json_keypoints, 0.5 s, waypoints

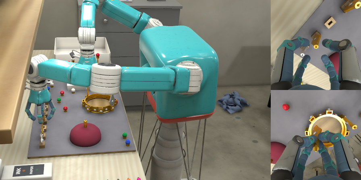R 390 -61 137, 0 1 -100, -100 1 0, 0, tips 0 -7 122, 15 0 122, 0 6 123, -14 0 122. L 582 166 105, 0 0 -100, -3 -100 0, 39, tips 0 26 123, 26 0 123, 0 -26 123, -26 0 123. Base. Camera 485 1355 819, -19 -87 -45, -98 19 5
{"right": {"points": [390.6, -62.2, 257.0, 400.4, -61.5, 137.0, 380.4, -61.3, 137.0], "thumb": [0.0, -6.9, 122.4], "index": [14.6, 0.0, 122.4], "middle": [0.0, 6.4, 123.1], "ring": [-14.2, 0.0, 122.4]}, "left": {"points": [582.8, 165.7, 224.8, 581.5, 136.4, 104.7, 583.3, 195.2, 104.8], "thumb": [0.0, 25.9, 123.1], "index": [26.4, 0.0, 123.3], "middle": [0.0, -26.4, 123.1], "ring": [-25.8, 0.0, 123.4]}, "base": [0.0, 0.0, 0.000]}

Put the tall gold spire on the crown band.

{"right": {"points": [282.9, -65.0, 250.6, 290.9, -64.2, 130.4, 270.5, -64.0, 130.8], "thumb": [0.0, 3.4, 116.1], "index": [-0.7, 0.0, 113.9], "middle": [0.0, -10.0, 111.9], "ring": [0.9, 0.0, 114.0]}, "left": {"points": [583.1, 165.1, 225.3, 581.9, 135.3, 105.3, 583.7, 194.9, 105.3], "thumb": [0.0, 26.6, 123.0], "index": [26.5, 0.0, 123.3], "middle": [0.0, -26.6, 123.1], "ring": [-25.9, 0.0, 123.4]}, "base": [0.3, 0.0, 0.000]}
